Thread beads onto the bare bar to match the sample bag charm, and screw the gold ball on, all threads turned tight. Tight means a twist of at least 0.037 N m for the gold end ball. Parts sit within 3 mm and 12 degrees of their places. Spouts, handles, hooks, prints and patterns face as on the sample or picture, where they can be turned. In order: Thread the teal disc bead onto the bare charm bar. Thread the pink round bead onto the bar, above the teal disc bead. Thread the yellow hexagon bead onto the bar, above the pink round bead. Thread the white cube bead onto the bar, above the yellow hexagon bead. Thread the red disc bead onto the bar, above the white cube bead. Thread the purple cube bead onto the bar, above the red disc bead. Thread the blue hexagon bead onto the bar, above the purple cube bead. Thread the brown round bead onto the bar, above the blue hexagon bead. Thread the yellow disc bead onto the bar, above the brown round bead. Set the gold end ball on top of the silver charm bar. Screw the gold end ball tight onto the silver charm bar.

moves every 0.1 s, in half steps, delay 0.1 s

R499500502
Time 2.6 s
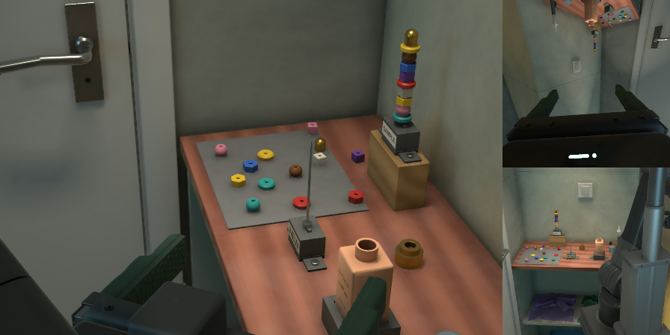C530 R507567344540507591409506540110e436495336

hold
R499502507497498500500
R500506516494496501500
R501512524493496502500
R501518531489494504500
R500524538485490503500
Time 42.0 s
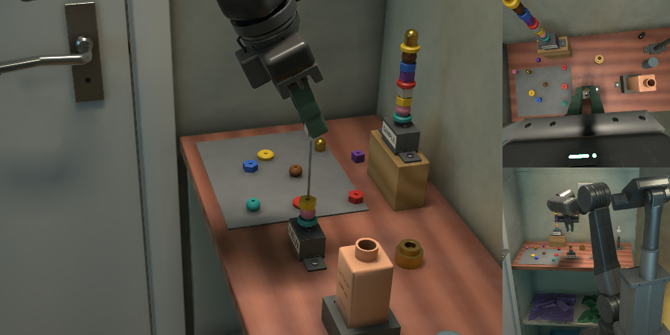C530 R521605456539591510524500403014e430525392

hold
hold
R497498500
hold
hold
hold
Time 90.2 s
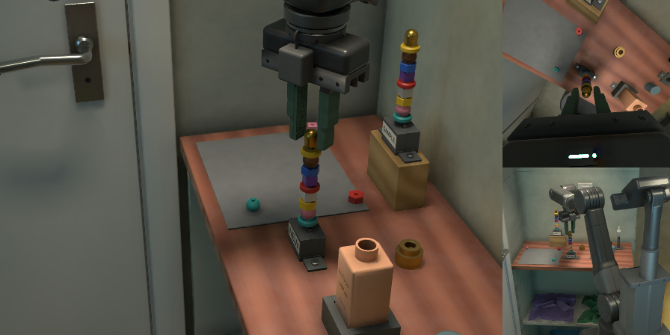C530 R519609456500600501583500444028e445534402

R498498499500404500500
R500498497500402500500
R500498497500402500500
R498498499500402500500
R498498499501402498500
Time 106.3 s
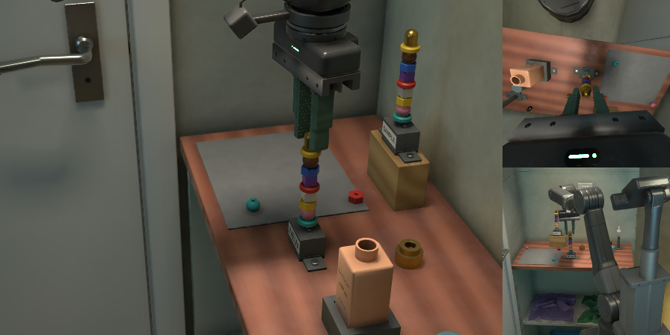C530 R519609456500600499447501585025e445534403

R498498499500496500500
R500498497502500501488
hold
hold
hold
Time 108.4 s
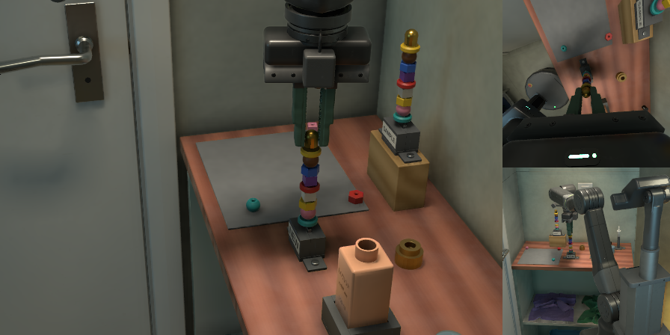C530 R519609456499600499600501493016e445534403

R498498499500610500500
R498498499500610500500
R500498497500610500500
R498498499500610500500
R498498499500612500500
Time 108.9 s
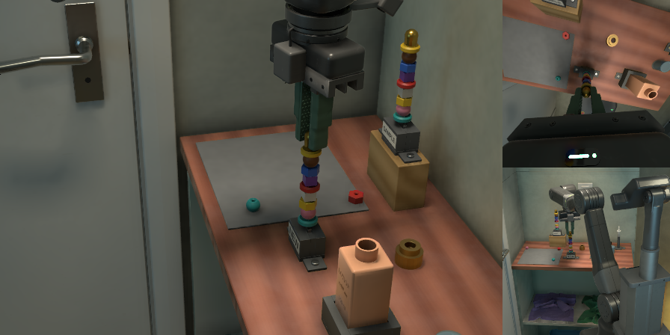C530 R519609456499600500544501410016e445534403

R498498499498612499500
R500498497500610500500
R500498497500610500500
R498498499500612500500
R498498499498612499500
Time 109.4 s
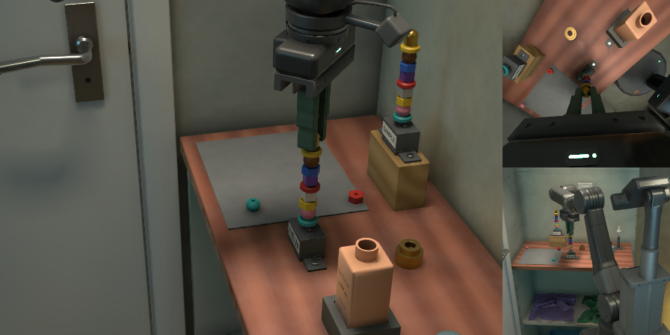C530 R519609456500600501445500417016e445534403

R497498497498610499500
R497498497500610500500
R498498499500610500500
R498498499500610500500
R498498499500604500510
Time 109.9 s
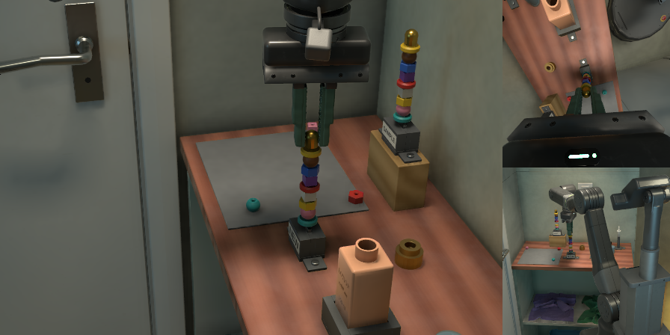C530 R519609456500600500400500505016e445534403

R498498499500566500509
hold
hold
R500498497500500500500
hold
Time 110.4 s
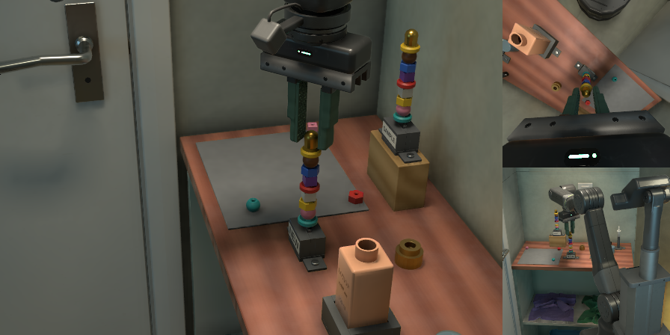C530 R519609456500600500415500553025e445534403

hold
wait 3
R498500499500454500500
R498500499500406500500
R498498499502390501500
R498498499502390501500
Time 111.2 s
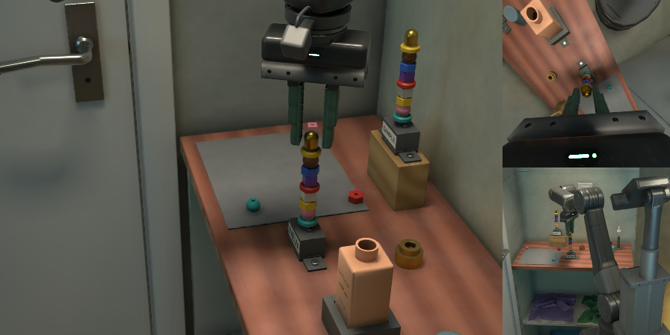C530 R519609456500600500400500501025e445534403

R498498499502390501500
R497498497500390500500
R498498499500388500500
R498498499502388501500
R498500499502390501500
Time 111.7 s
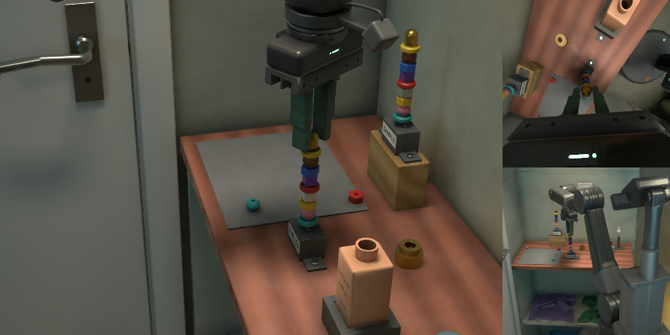C530 R519609456499600500440500420025e445534403

R498498499500390500500
R498498499500390500500
R498498499502390501500
R500498497502388501500
R500498497500388500500
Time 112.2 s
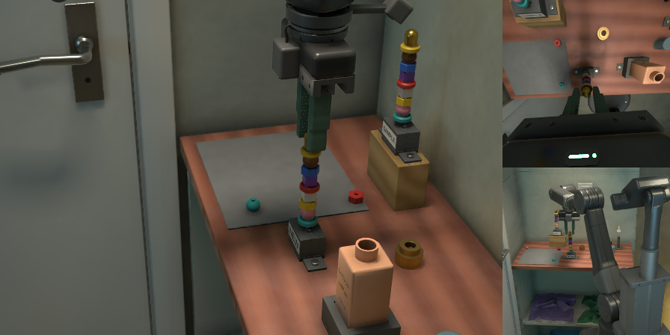C530 R519609456499600500548501413025e445534403

R498500499500390500500
R498500499502390501500
R498498499502388501500
R500498497500388500500
R498498499500390500500
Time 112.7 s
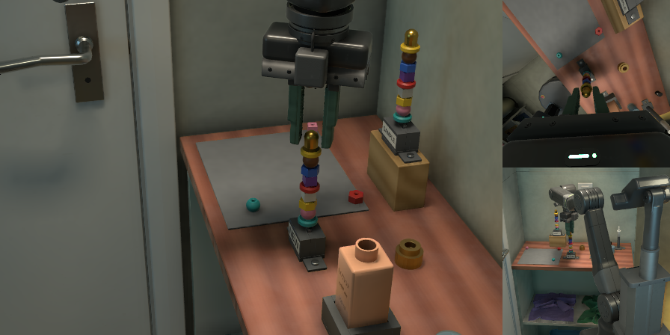C530 R519609456499600499599501488025e446535403

R498500499502390501500
R498498499502390501500
R498498499503390500500
R498498499501388498500
R498498496500388500500
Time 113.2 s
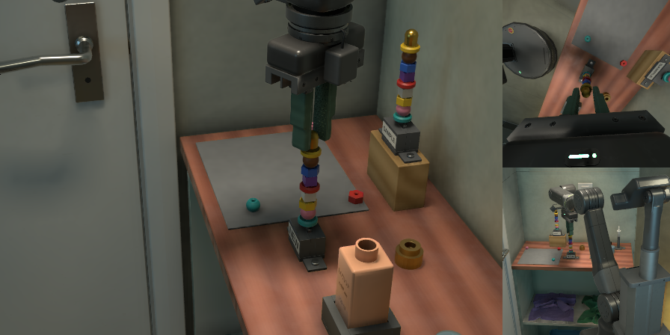C530 R519609456499600499552501585025e445534403

R498498499500390500500
R498500499502390501500
R498498499502390501500
R500498497502396501500
R498498499500434500500
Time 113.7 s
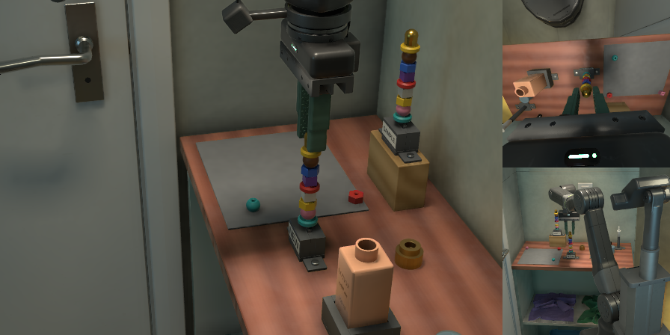C530 R519609456499600499455500589025e445534403

hold
hold
R500498497501500498488
hold
hold
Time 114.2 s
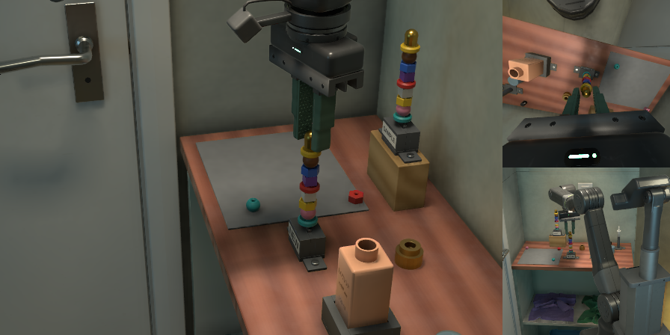C530 R519609456500600499446501584025e445534403

R498500499
R498500499500508500500
R498500499500546500496
R498500499500588500500
R498500499500608500500
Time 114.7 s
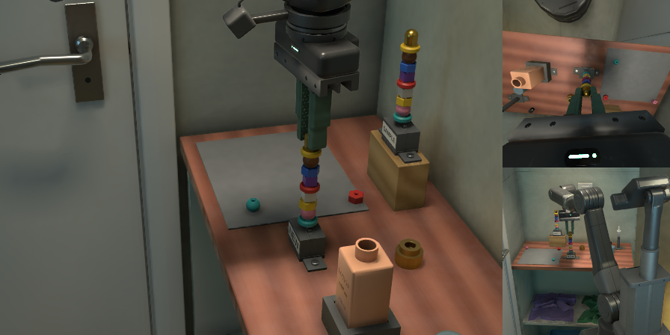C530 R519609456500600499467501594016e445534403

R498500499500610500500
R498500499500610500500
R498500499500610500500
R498500499498612499500
R498500499498612499500
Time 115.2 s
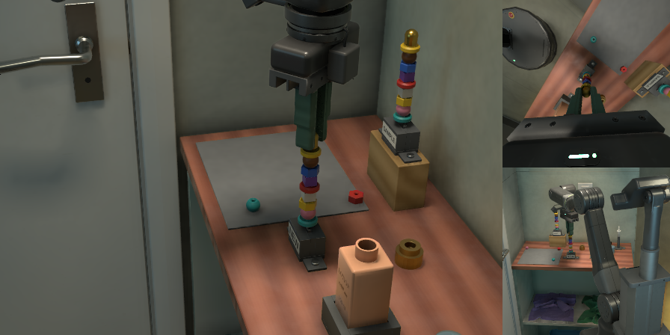C530 R519609456499600499565501576016e445534403

R498500499500610500500
R500498497500610500500
R500498497500610500500
R498498499498612499500
R498498499498612499500
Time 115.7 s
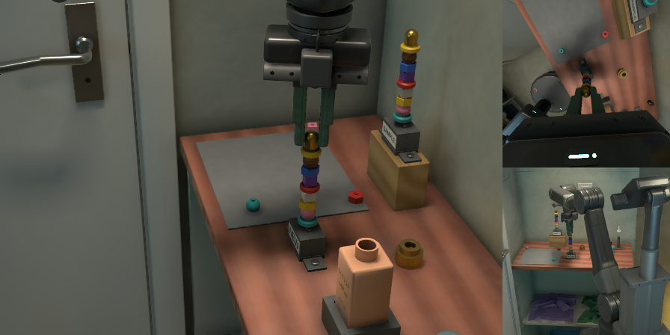C530 R519609456499600500598501483016e445535403

R498498499500610500500
R498498499500610500500
R498498499498610499500
R498498499498612499500
R500498497498612499500
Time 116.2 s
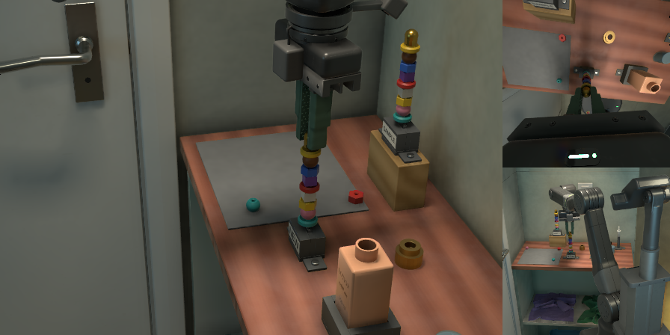C530 R519609456499600500535500406016e445534403

R500498497500610500500
R500498497500610500500
R498498499498610499500
R498498499498612499500
R498498499498612499500
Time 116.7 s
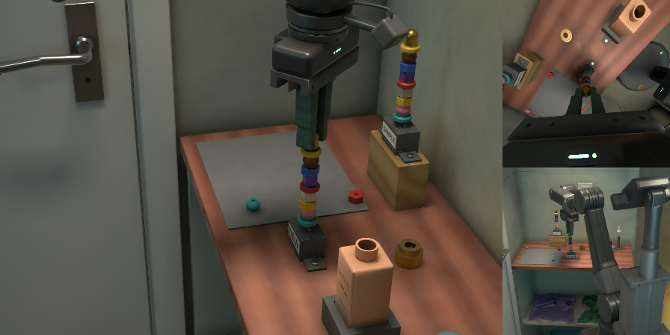C530 R519609456499600500429500430016e445534403

R500498497500610500500
R498498499500610500500
R497498497498610499500
R497498497498610499500
R498498499500604500510
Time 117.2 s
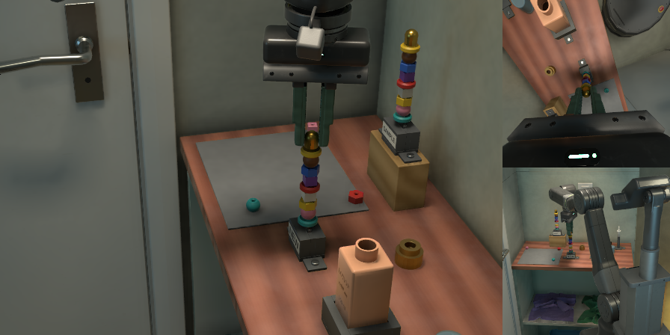C530 R519609456500600500403500526016e445534403

R500498497500566500509
hold
hold
R498500499500500500500
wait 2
R498498499
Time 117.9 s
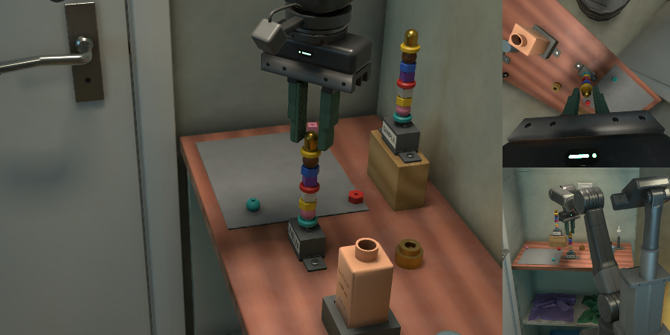C530 R519609456500600500415500553025e445534403

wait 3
R498498499500458500500
R498498499500414500500
R498500499502398501500
R498500499502398501500
R498498499502398501500
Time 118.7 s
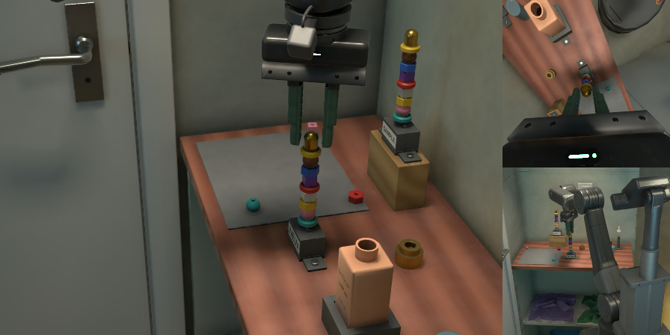C530 R519609456499600500400500505025e445534403

R498498499502398501500
R498498499503398500500
R500498497501398498500
R500498497500398500500
R498500499500398500500
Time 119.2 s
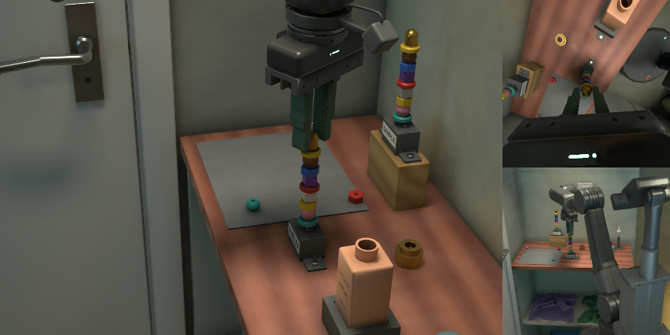C530 R519609456499600500439500421025e445534403

R498500499502398501500
R497498497502398501500
R498498499500398500500
R498498499500404500500
R498500499500440500500
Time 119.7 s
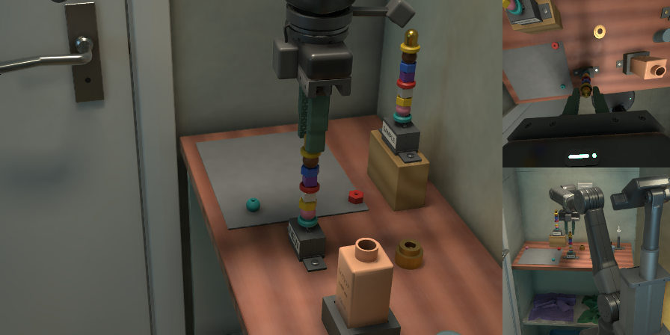C530 R519609456499600500538500408025e445535403

hold
R498498499500498500500
R498498499500500500488
hold
hold
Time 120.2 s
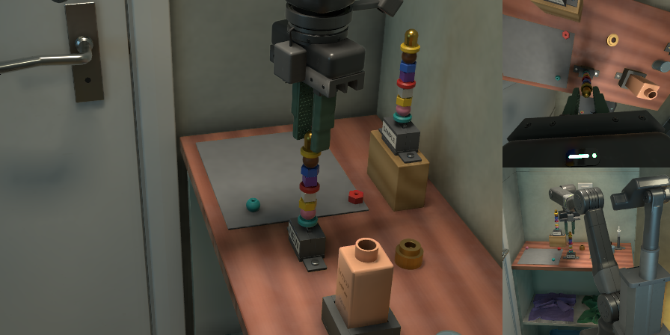C530 R519609456499600499554500416018e445535403

hold
hold
hold
R500498497500538500496
R500498497500578500500
R498498499498592499500
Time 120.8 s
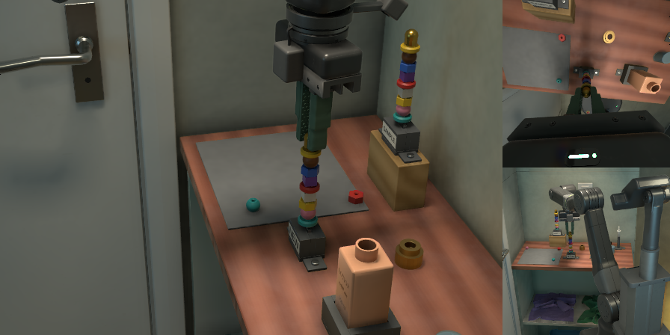C530 R519609456498600500528500404016e446535403

R498498499498594499500
R498498499498594499500
R500498497498592499500
R500498497498592499500
R498498499498594499500
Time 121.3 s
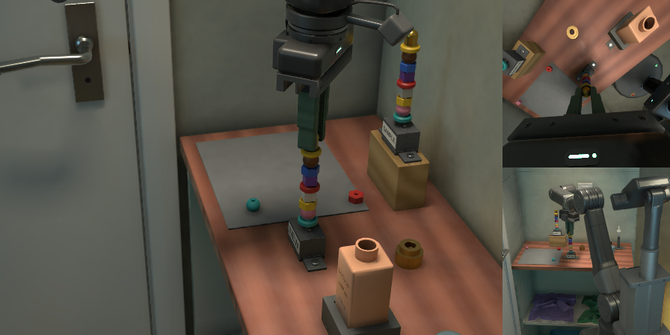C530 R519609456499600500452499412016e445534403

R498498499498594499500
R498498499498592499500
R497498497500592500500
R497498497500588500500
R500498497500556500500
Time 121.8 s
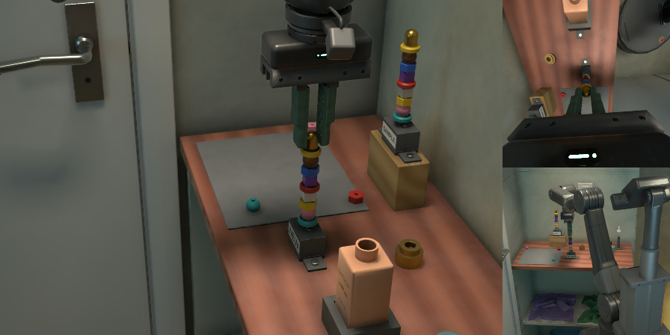C530 R519609456499600500401499488016e445534403

hold
hold
hold
R498498499500500500523
hold
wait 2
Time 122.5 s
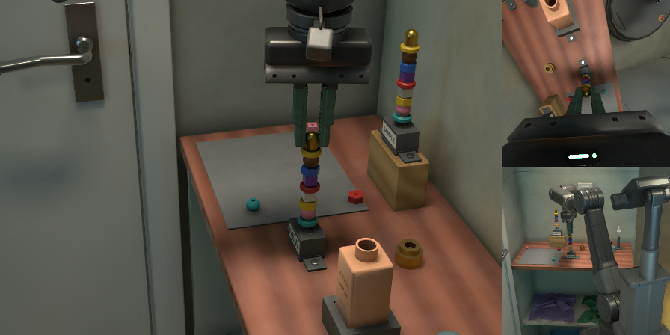C530 R519609456499600499400499496028e445535403

hold
hold
R497490497
R497472497
R489454491
R479440481
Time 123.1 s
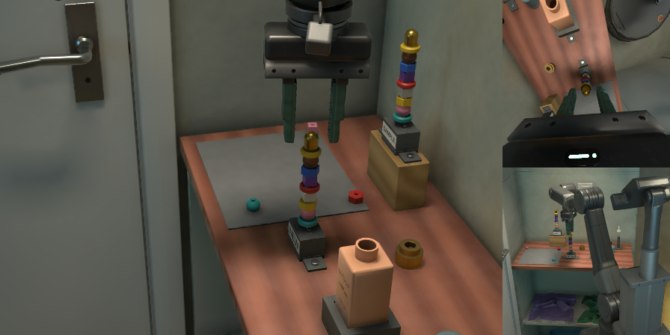C530 R519605456499600499400499497039e444533402

R470442473
R463458470
R464476471
R472488477
R483496486
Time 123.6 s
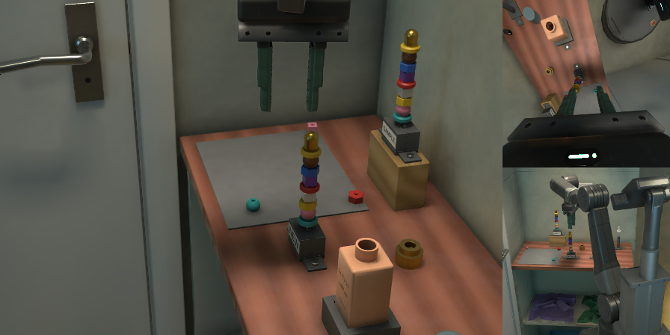C530 R512595449499600500400499497039e437528395

hold
hold
hold
hold
hold
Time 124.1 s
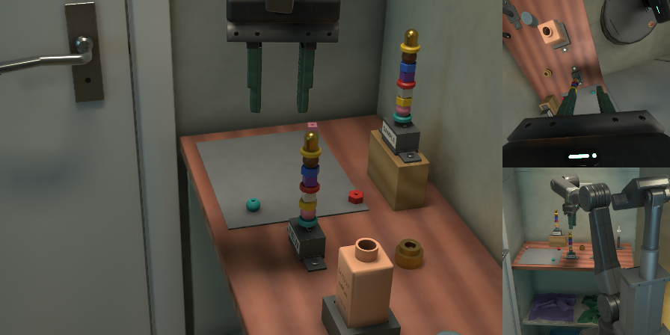C530 R510594448499600499400499497039e436527394

hold
hold
hold
hold
hold
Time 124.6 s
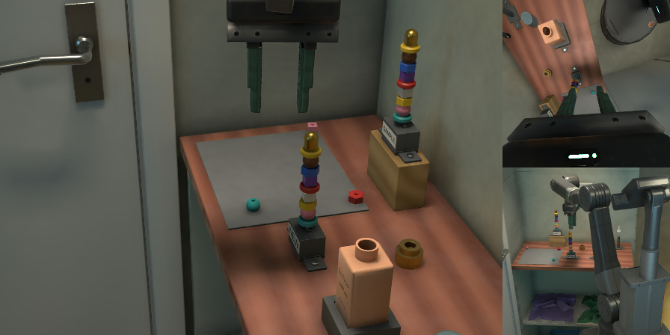C530 R510594448499600499400499497039e436527394

done
